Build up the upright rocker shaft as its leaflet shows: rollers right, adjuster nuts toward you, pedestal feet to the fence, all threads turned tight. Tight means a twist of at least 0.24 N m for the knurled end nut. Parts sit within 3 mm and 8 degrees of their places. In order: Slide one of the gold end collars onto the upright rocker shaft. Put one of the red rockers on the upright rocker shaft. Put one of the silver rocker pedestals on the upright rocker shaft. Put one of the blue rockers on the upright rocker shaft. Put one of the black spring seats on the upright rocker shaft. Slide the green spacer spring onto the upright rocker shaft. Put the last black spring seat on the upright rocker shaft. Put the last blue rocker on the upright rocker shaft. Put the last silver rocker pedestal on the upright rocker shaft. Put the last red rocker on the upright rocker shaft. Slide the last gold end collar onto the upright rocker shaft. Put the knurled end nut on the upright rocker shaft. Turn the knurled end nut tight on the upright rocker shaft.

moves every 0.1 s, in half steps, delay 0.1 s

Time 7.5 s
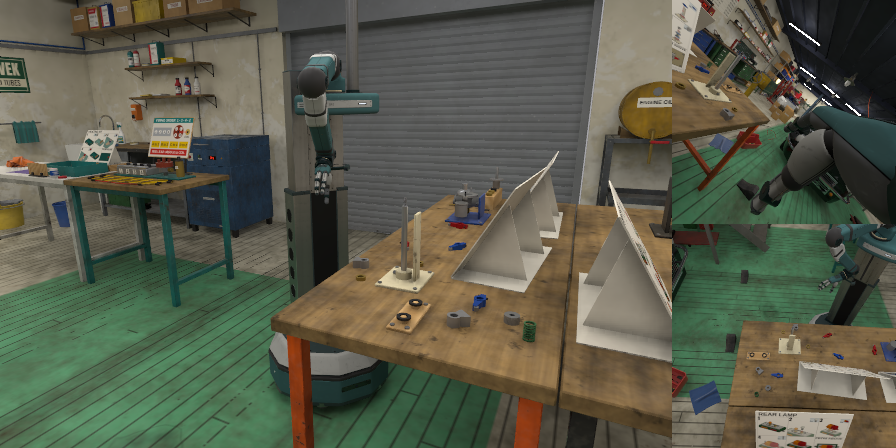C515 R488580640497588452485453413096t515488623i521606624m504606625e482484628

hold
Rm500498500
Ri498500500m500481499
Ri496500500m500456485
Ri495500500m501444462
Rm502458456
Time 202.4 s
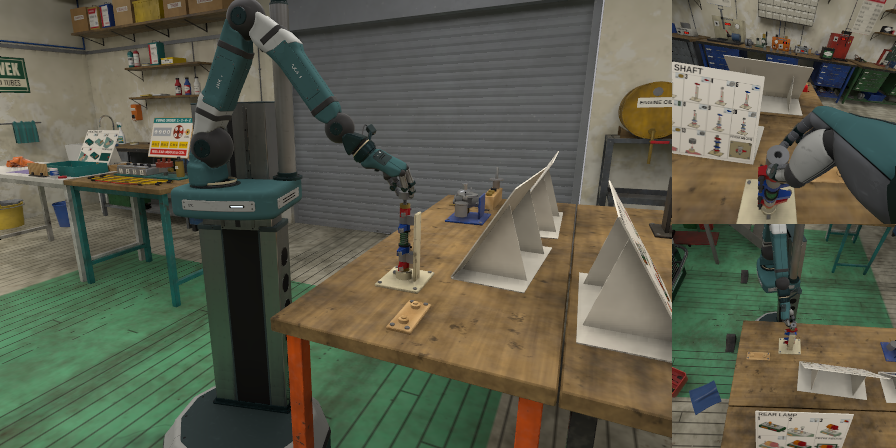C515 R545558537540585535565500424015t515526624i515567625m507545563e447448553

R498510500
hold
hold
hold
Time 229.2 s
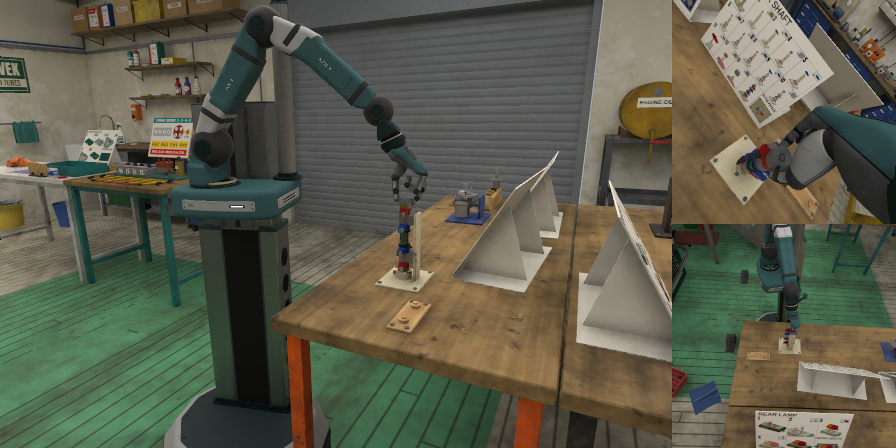C515 R546562538481598509594520474015t510525624i515566624m507545563e457453552

R490502491526558488500
R489502493525556484500t511529490i504474490
R489502495523548483500
R489502495518538486500
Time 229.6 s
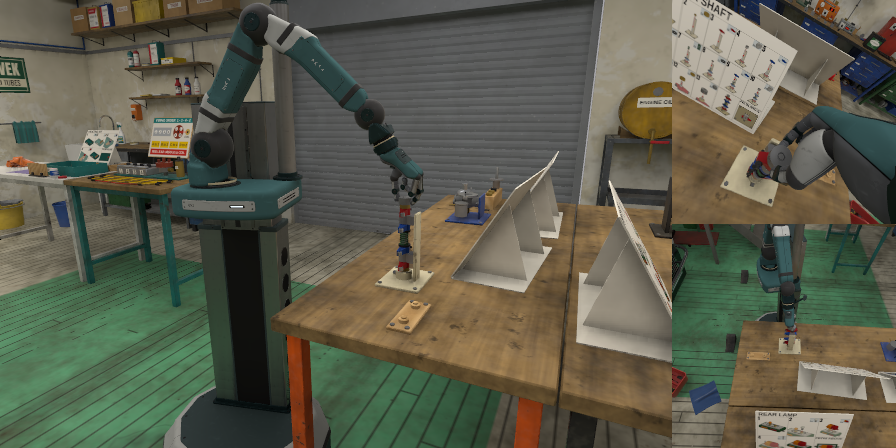C515 R546562538502595533576520438015t509526623i517567625m507545563e454452552

R493502496513526491500t513528490i501473489
R495502497508514494500
R495502497503508497500
Rt512528490
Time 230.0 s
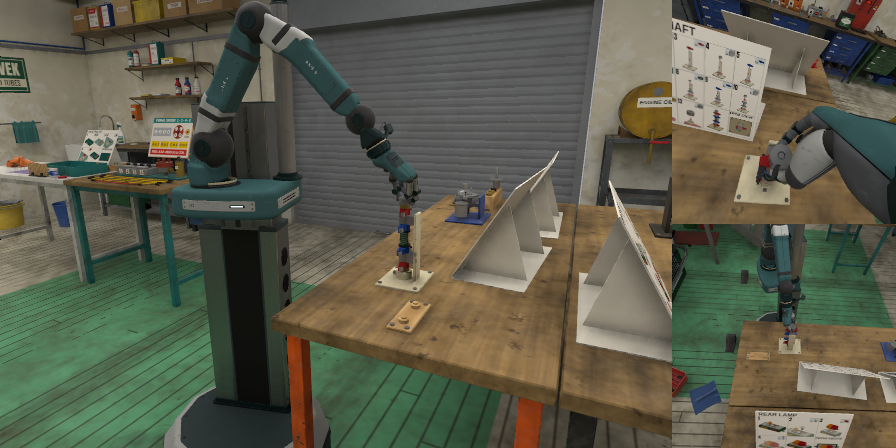C515 R546562538516590539564521426014t512527623i518567625m507545563e452451552

hold
hold
Rt510526491i501478493
Rt507511498i500491499m499497511
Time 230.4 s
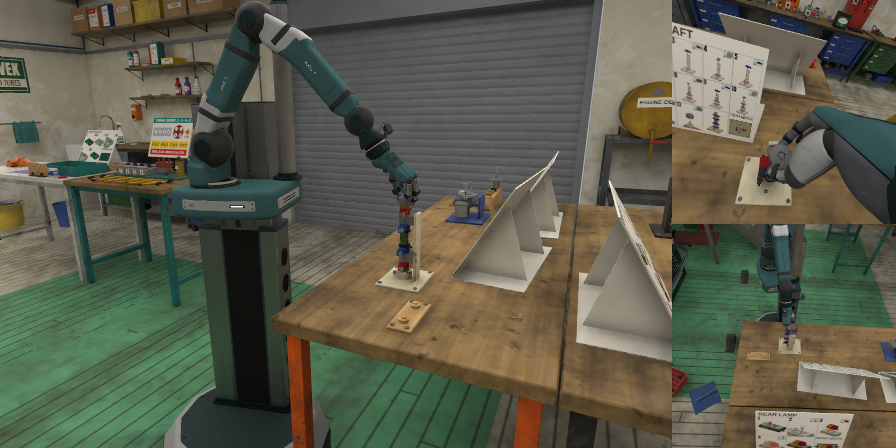C515 R546562538518590540563520425014t514527624i518567625m507545563e452451552

Rt504491503i501515503m498505537
Rt500472502i501532501m498539559
Rt499464499i503534498m500556550
Ri505521497m499552525
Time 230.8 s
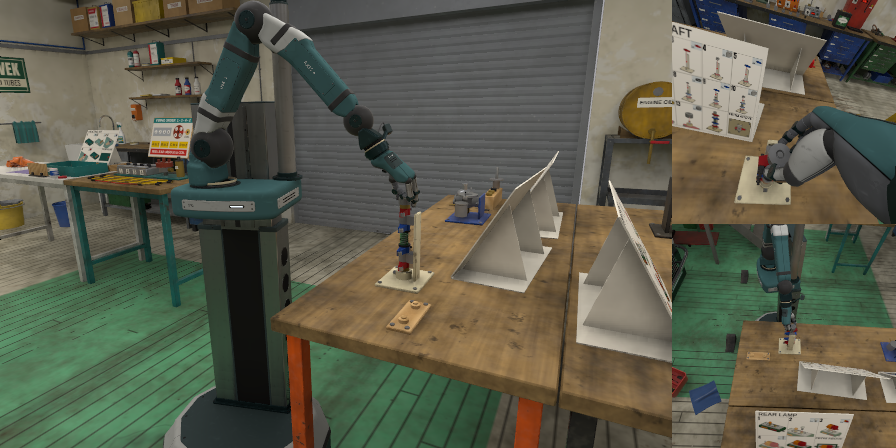C515 R545562537518590540563520425020t517523625i518574627m506542587e451451552

Rt500484496i505511497m501549515
Ri503504499m502547509
Rt500497499m502521499
R497494505500498500500t500503501i500498501m501498500
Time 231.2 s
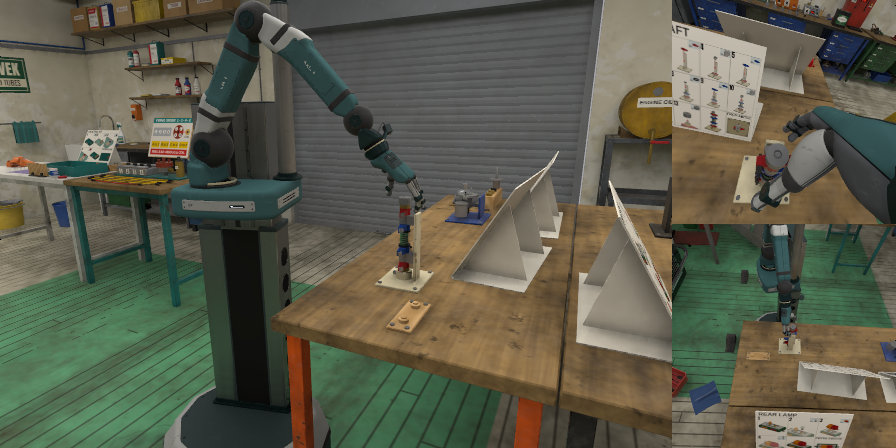C515 R545563537517590540563521425096t515489623i523605624m506601625e452451552

R498496501495492503500t500517501i500485501m500487500
R504500499490480506500m500487501
R506500501484470508500t500513500m500488500
R503496505481464512500t500512500i500491499m500488500
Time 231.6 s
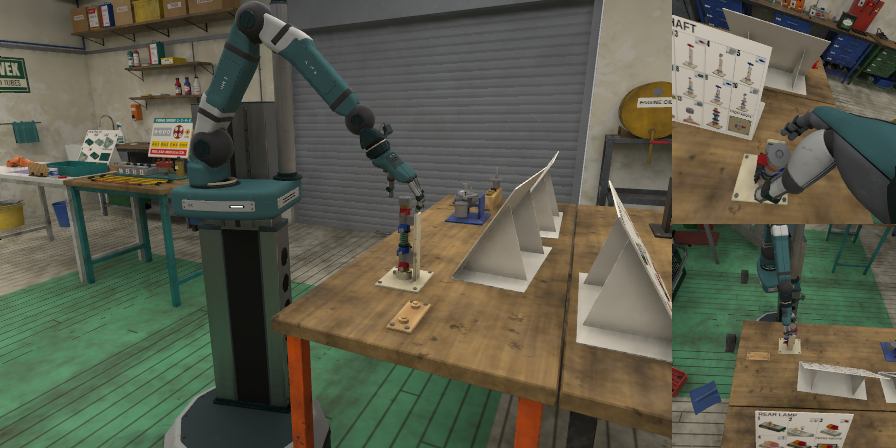C515 R545562537513592538567520429078t515501625i523592626m507596625e452451552

R503498505481460512500t500514500i500489500m500488500
R505500503481460512500t500513500i500488500m500488500
R505500503481458510500t500504500i500490500m500489500
R503498505479458509500t500502500i500495500m500495500
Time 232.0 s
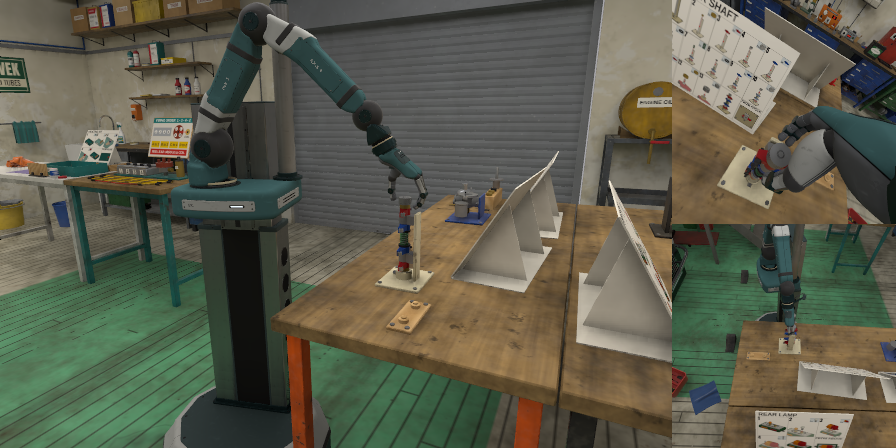C515 R545562537497596526583517447050t515516624i524580625m507582625e454452552

R503498505480458507500t500502500i500496500m500496500
R502500507480458507500t500504500
R502500507480458505500t499500500i500499500m500499500
R500500506480458505500t500505499i500497499m500497499
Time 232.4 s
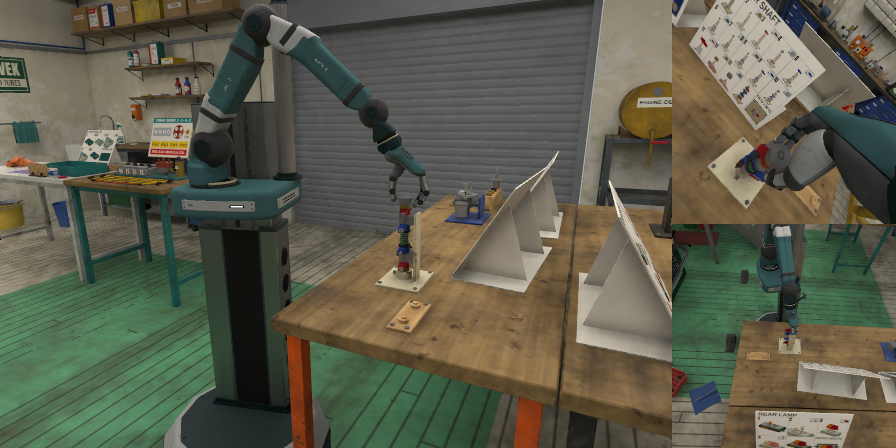C515 R545562537486599509594516471040t515519624i524574625m507575625e456453552

R499498506481458503500t499500500i501500500m500499500
R500498506479458501500t500500501i500501500
R500500506480458499500t500498500
R499500506480460499500
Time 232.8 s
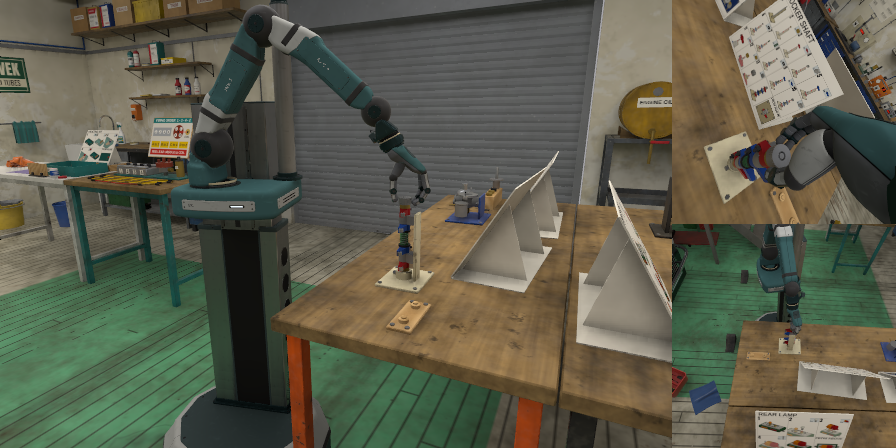C515 R546562538483598490599517498038t515520624i524573625m507573625e456453553

R499500506482464498500
R497500503486472499500
R498500501490482500500
R500500502494490499500
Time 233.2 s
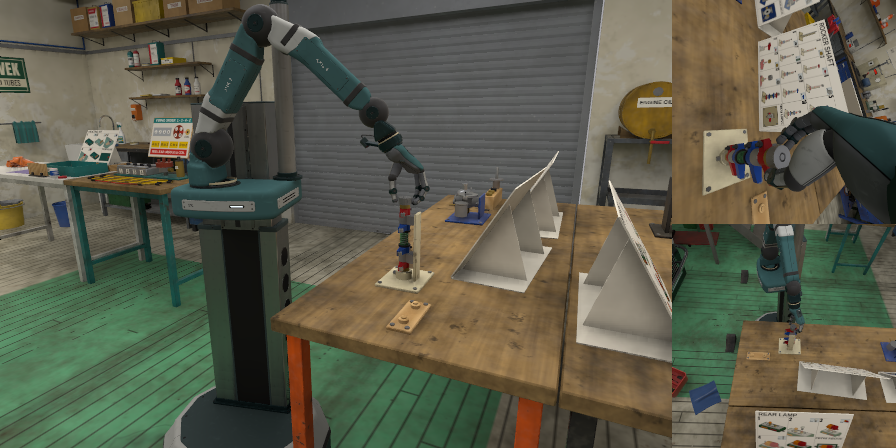C515 R545562538489596474596517521039t515520624i524574625m507574625e455452554

R500500502498496500500
hold
R500500500
hold
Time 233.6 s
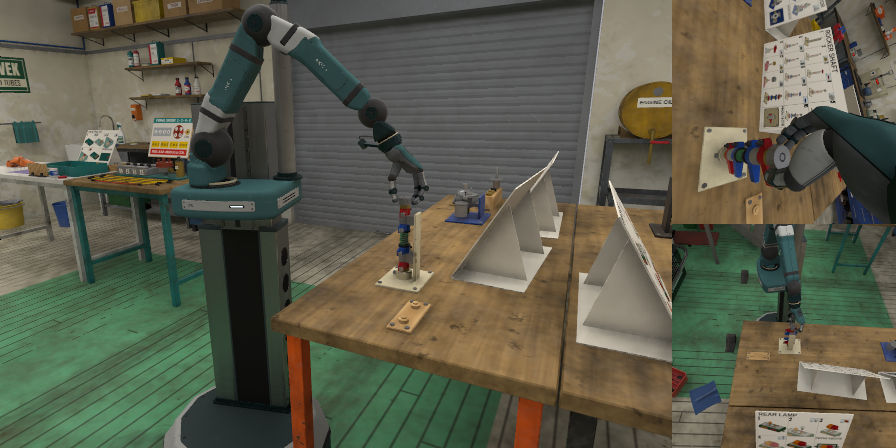C515 R545562538490595471595517525040t515519624i524574625m507574625e455452555

Rt500502500i500498500m500498500
Rt500505500i500496500m500495500
Ri500496500
Rt500504500i500496500m500495500
Rt500503500i500496500m500495500
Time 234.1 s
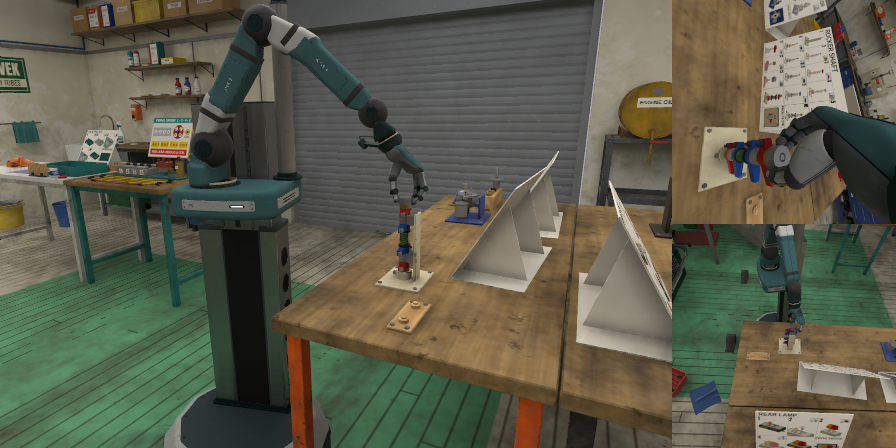C515 R546562538490595471595517525031t515523624i523570625m507569625e455452554

Rt500498500i500496500m500495500
Ri500496500m499500500
Rt501508498i500497499m500496498
Rt502521495i499492498m499491496
Rt502527492i498489496m500487495
Rt501520494i499490497m500490496
Rt501520494m500489496
Rt501521494
Rt502524493i498488497m499488496
Rt502527491i498487496m499486495
Rt502529490i498486496m499486494
R500500500504506501500t502525492i498488496m500488495
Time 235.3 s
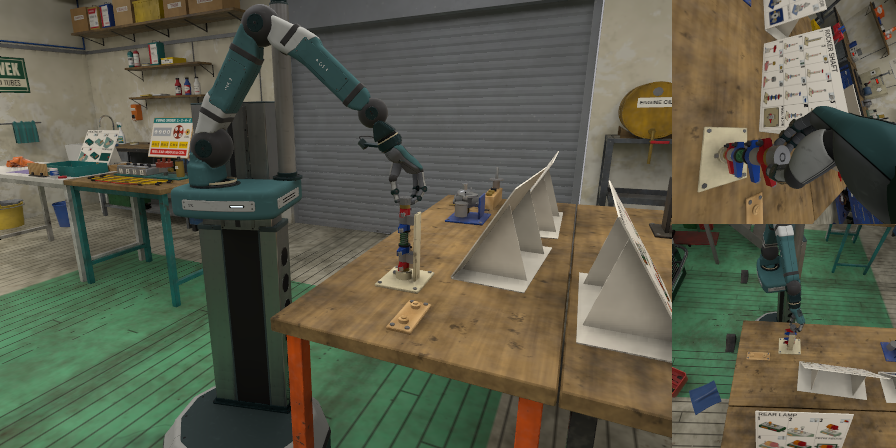C515 R546562538490595471595517525025t516526624i524566625m506565625e455452554

R500500498508516502500t501520494i498491497m500490496
R500500498514524503500
R500500498516530502500t502521494
R501500496518534502500t504525492i499489497m500488495
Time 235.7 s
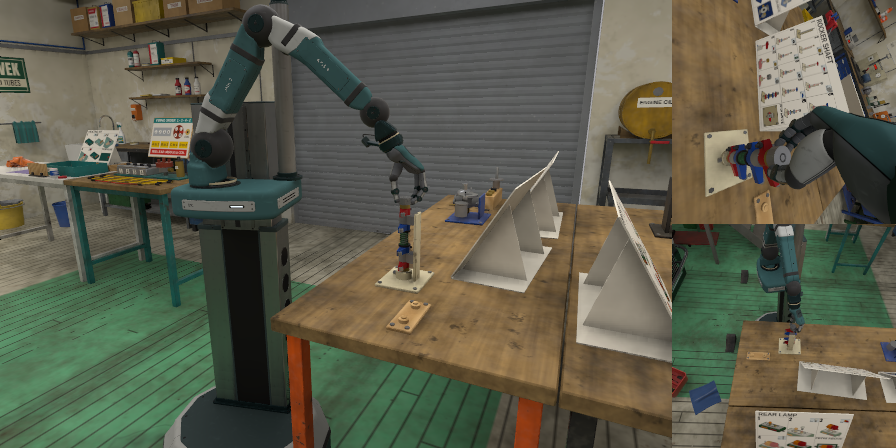C515 R546562538486597479597517514025t513525624i524566625m506566625e456453554

R501498496518536502500t506528491i499488497m500486495
R499500496518536500500t508530489i498488496m499485494
R499500496517536498500
R499498496517536498500t511530489
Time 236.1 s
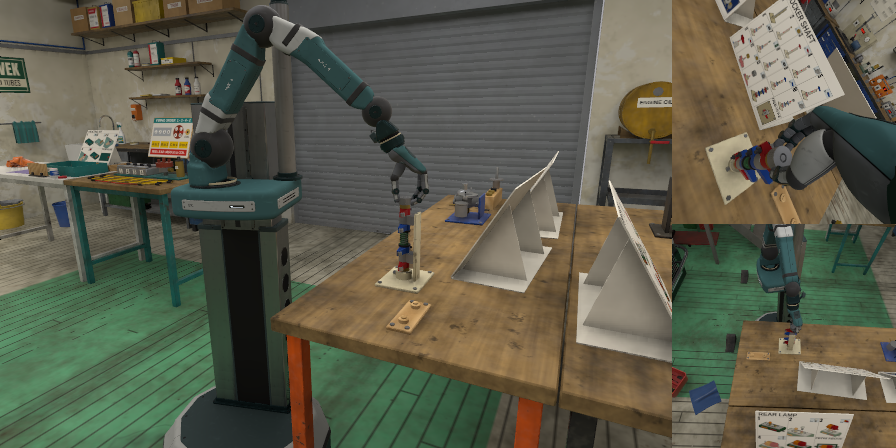C515 R546562538482598493598517495024t509526624i524564625m507566625e456453553

R499498496517536498500
R499500496517536498500
R497500495516536496500t514530489
R497500495516536494500
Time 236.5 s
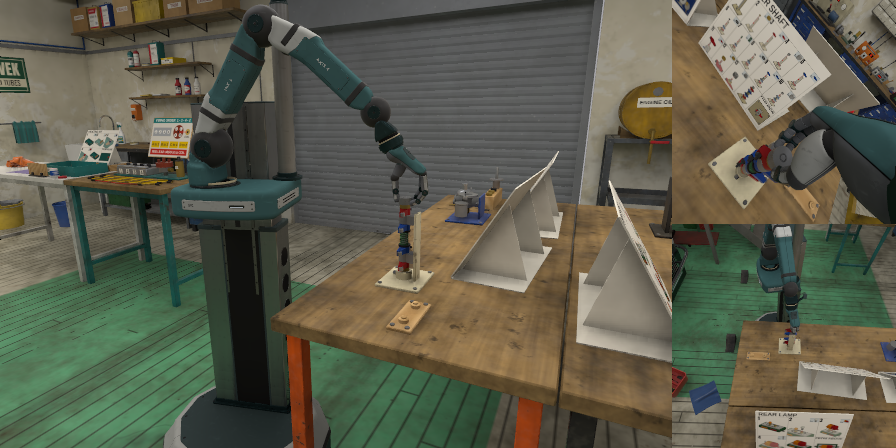C515 R546562538485598511594517470024t508526623i524564624m505566625e456453553

R497500495516536494500
R497500495516536494500t515530489
R495500495516536492500
R495500497517536490500
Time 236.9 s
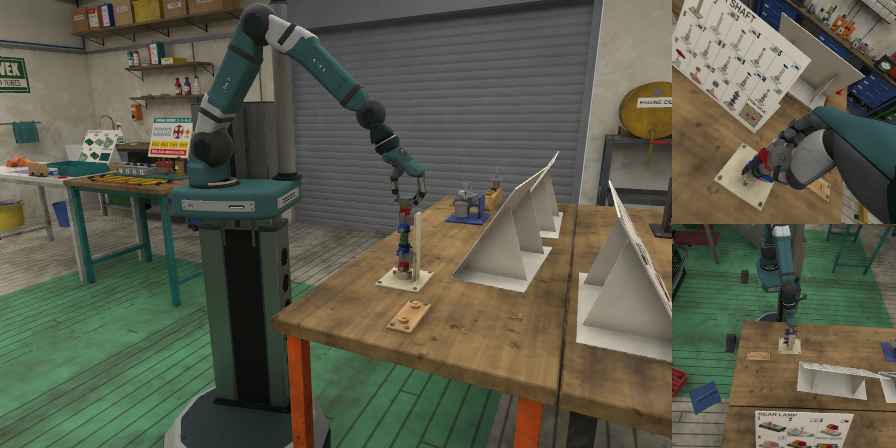C515 R546562538493597522587517453024t509526623i524564624m505567625e455452552

R495500497517534490500t515530489
R497500497515530491500
R496500499512524493500
R498500500508516494500
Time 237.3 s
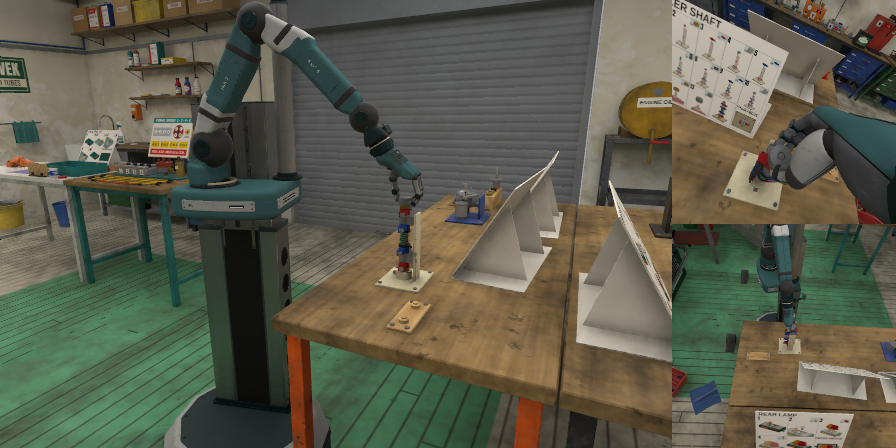C515 R546562538506594533575517436024t511526624i524565624m505567624e453451552

R498500500505510497500
hold
Rt515530489i497487496
R500500502
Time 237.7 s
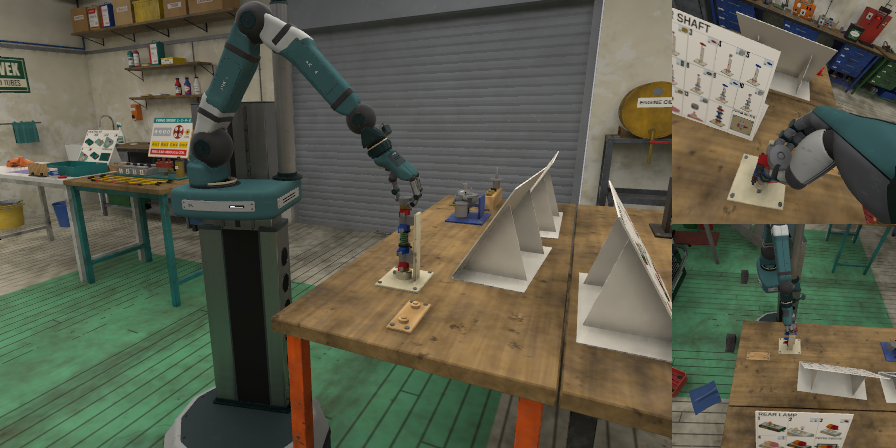C515 R546562538512593536571517432025t512526624i524565625m505567624e452451552

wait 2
Rt510520494i499491497m500489497
R500502502t502505499i500498499m500497499
Rt500498500i500502500m500501500
Rt500497500i499504500m500503500
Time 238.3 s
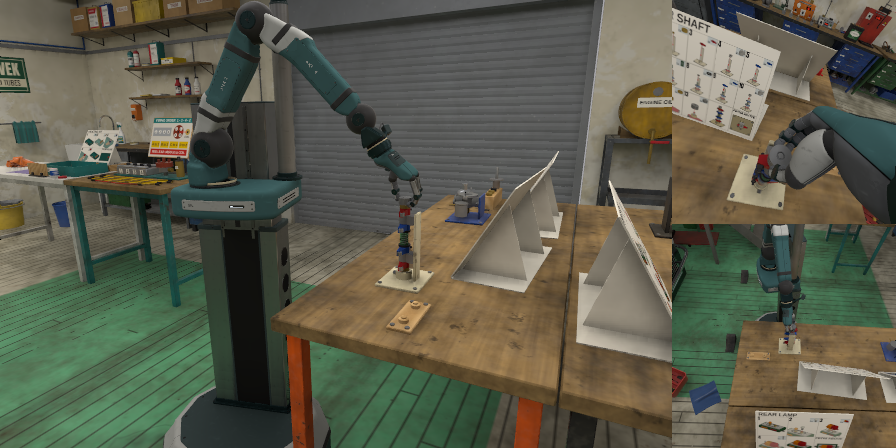C515 R546562538512593536571517432026t512525624i524565625m505567625e452451552

Rt501493500i499507500m500506500
Rt503494500i500508500m500507500
Rt503496500i501504500m501507500
R500500500t502500501m501501501
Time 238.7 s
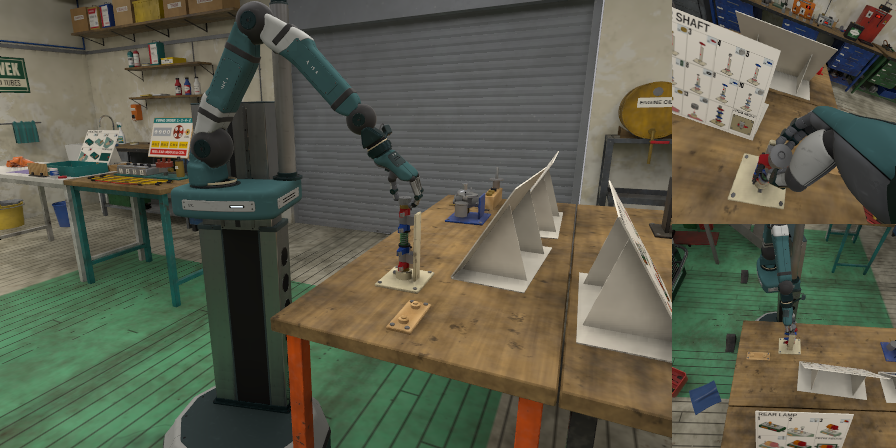C515 R545562538512593536571518431038t513520624i523572625m505573625e452451552

hold
hold
hold
R500498500
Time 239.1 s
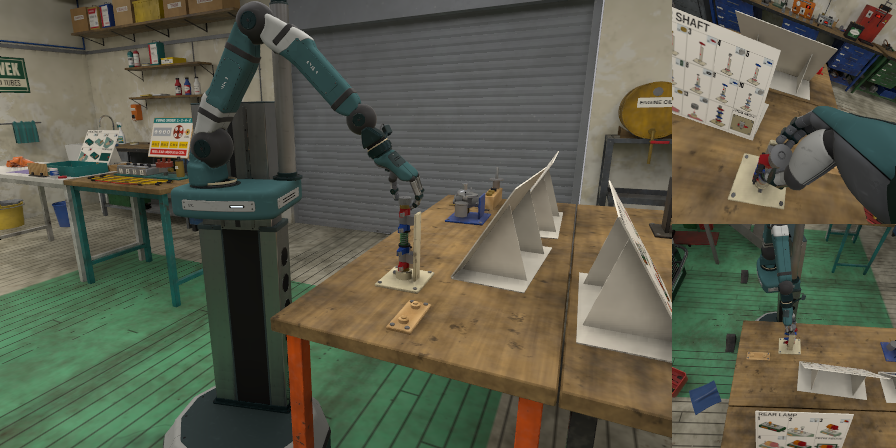C515 R546562538512593536571518431040t514519625i524574625m506574625e452451552

R500498500498496501500
R500498500490482506500
R502498500483464512500
R504498501475450516500
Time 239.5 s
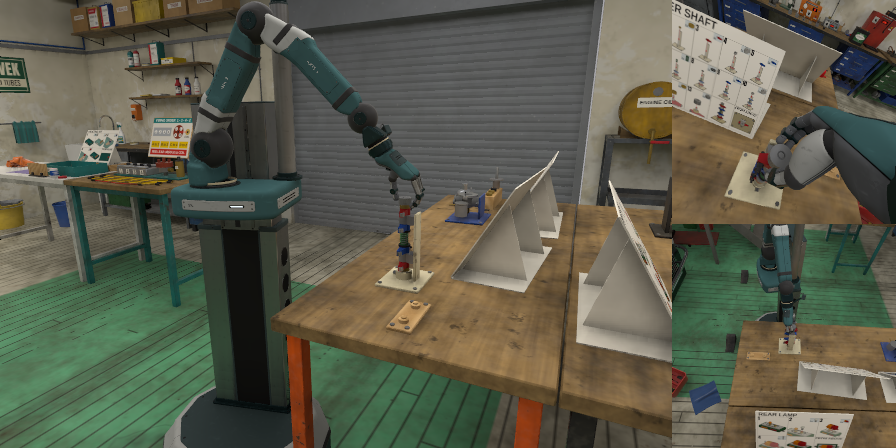C515 R545562538506594533575517437039t515520625i524574625m506574626e452451552

R503500503473442518500
R503500505472438514500
R504498507471438509500
R504498509471438507500
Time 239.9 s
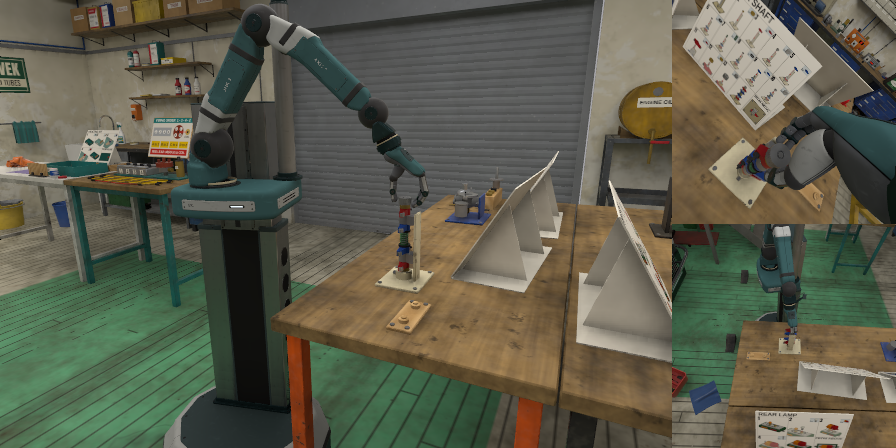C515 R545562537486598511593517468039t515520625i524574625m506574626e455453552

R502500509470438505500
R500500508471440501500
R498500510471444499500
R496500507478456499500
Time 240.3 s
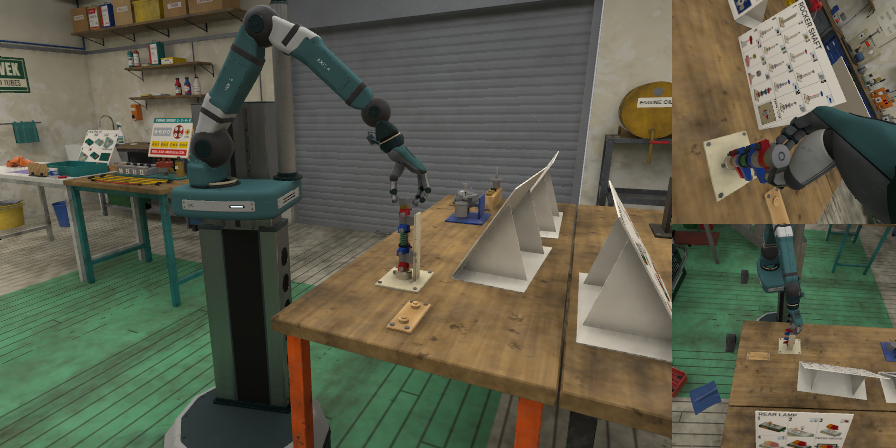C515 R546562538484598487599517502039t515520625i524574625m506574626e456453553

R499500504484470498500
R500500502492484498500
R500500502496492499500
hold
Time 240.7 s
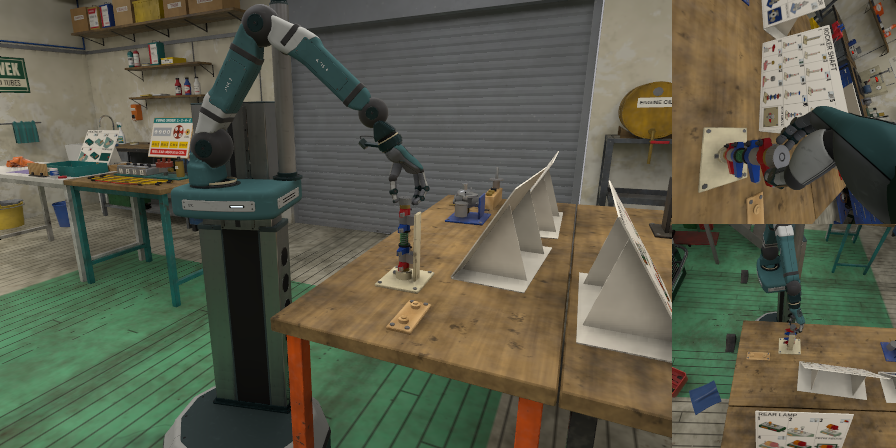C515 R546562538490595471596517524039t515520625i524574625m506574626e455452554

hold
Rt501504500i500499501m500497500
Rt501506500i500496501m500495500
Rt500506500m500495500
Rt500506500i500494500m500495500
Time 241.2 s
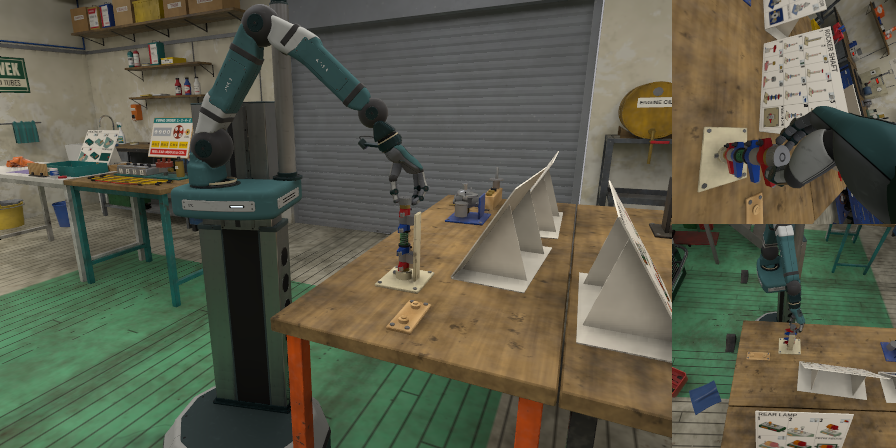C515 R546562538490595471595517525035t515522625i524573626m506572626e455452554

Rt500500499i500493500m500495500
Ri500493500m500494500
Rt501510498i499495499m500497499
Rt502524494i498491497m500493496
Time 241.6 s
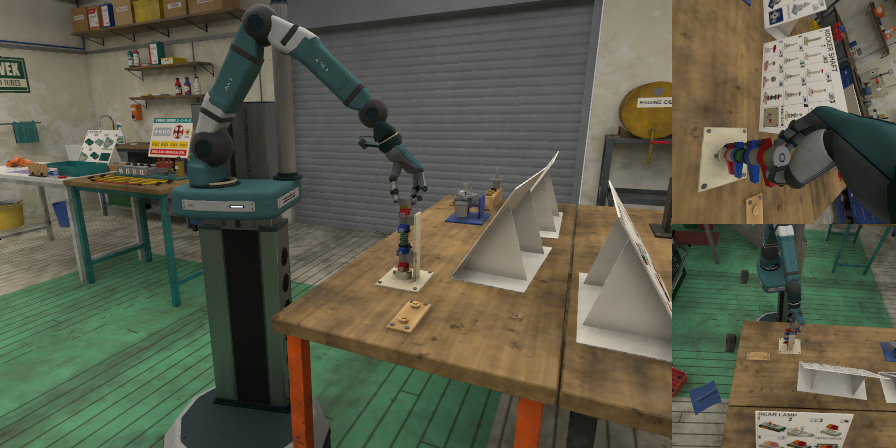C515 R546562538490595471595517525029t515522624i524567626m506566626e455452554

Rt503534489i498487495m499488494
Rt503534488i498485495m499487494
Ri498484495m499486495
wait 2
R500500500504508501500
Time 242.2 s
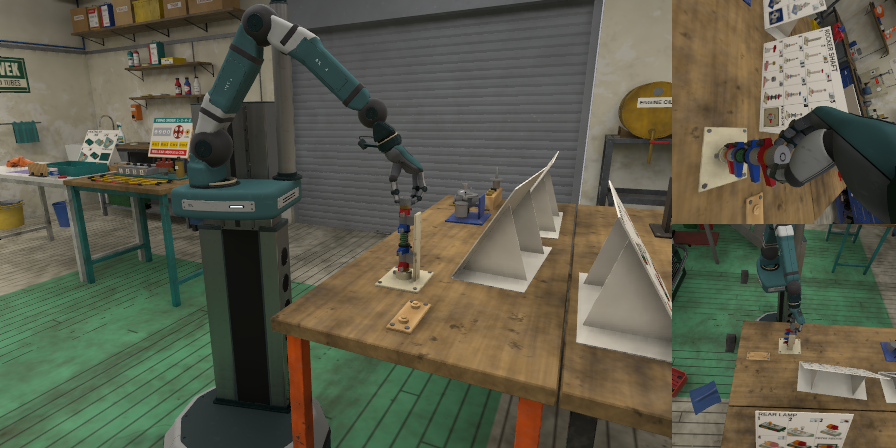C515 R545562538490595471595517525026t515526625i524567626m506566625e455452554

R500500498510518502500
R503500497516528504500
R501498496517532504500
R501498496518534502500
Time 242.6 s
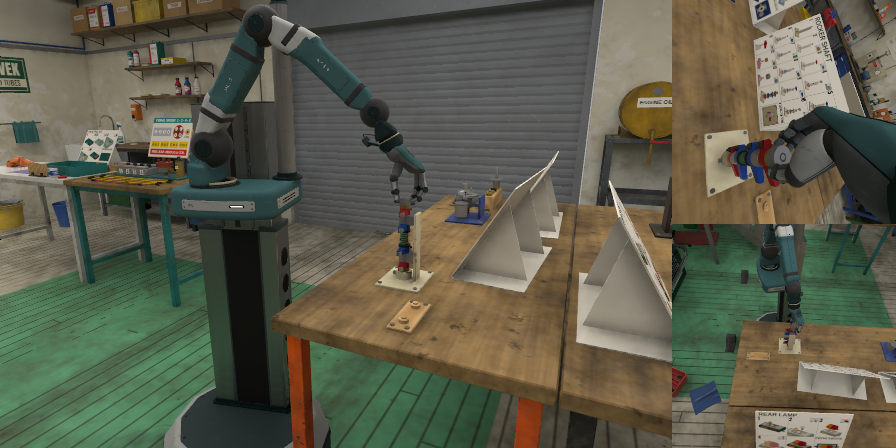C515 R546562538485597480598517512025t513526625i524566626m505566625e456453554

R500500498516534500500
R500498498516534500500t508533488m500486494
R501498496516536500500
R501498496517536498500t512532488
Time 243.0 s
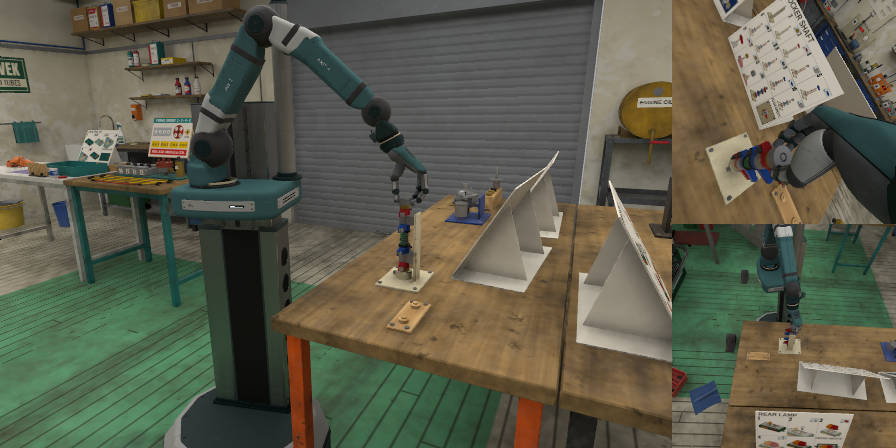C515 R546562538482598496598517491024t509527624i525565625m505567625e456453553

R499498496517536496500
R499498496517536496500t514533487m500485494
R499498496517536496500
R497500495516536494500t516532488
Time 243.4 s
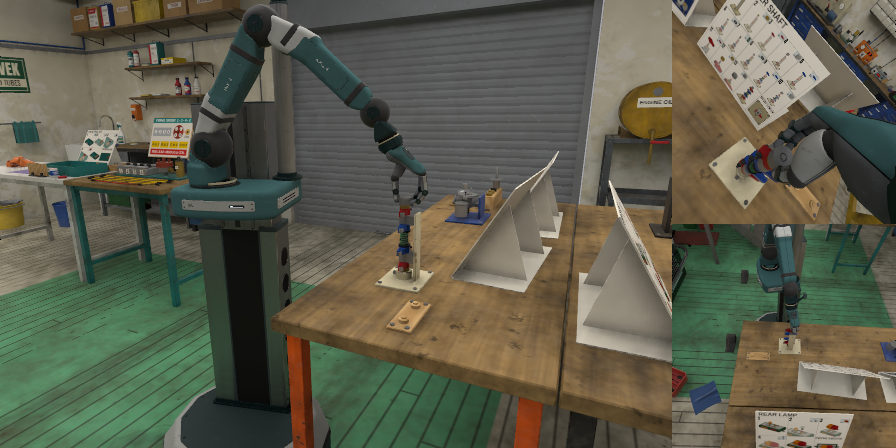C515 R546562539485598510594517472023t507527624i525563625m506567625e456453553

R498500493516536494500
R498500493516536492500t518532488m499483494
R497500495516536492500
R497500495517536490500t519532487
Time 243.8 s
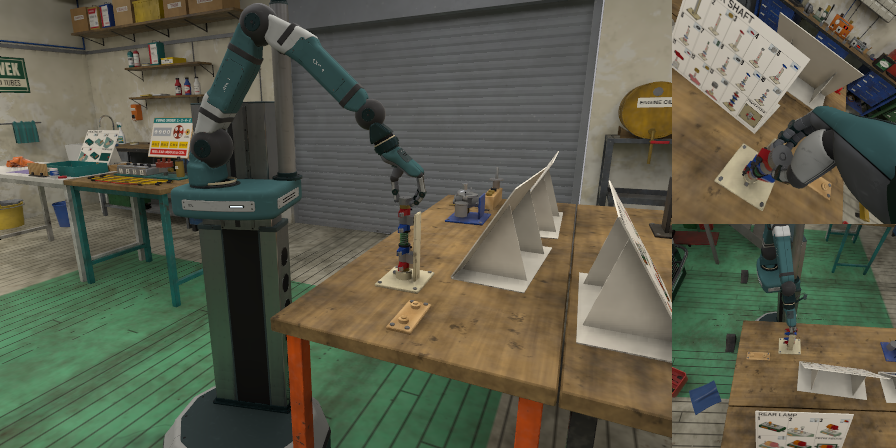C515 R546562538494597523586517452023t507528624i525563625m507568625e454452552

R495500495517534490500
R495500495515528491500
R497500497510522492500t519532487i496487495
R499500498507514496500
